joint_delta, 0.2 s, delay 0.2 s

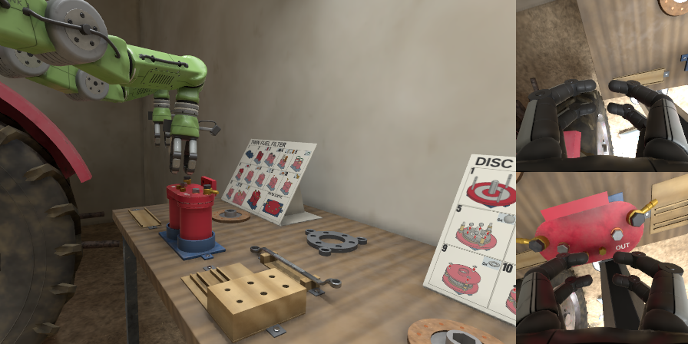R joints -30 -7 82 19 137 125 -91, 452 21 990, -12 -4 -99, -23 -97 7, 31, tips 18 -25 131, 18 22 131, -18 23 131, -18 -22 131. L joints 30 17 46 44 52 -137 98, 529 458 1032, 0 0 -100, -24 -97 0, 15, tips 19 15 131, 18 -16 131, -18 -15 131, -18 16 131. Torso joints 847. Base. Camera 195 -734 1109, 54 83 -14, 84 -54 2

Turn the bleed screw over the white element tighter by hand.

R471518486480515487263489t500506500i500494500m500494500r500506500 L500499514493509487510501t500500500i500500500m500501500r500500500 T492 B500500500
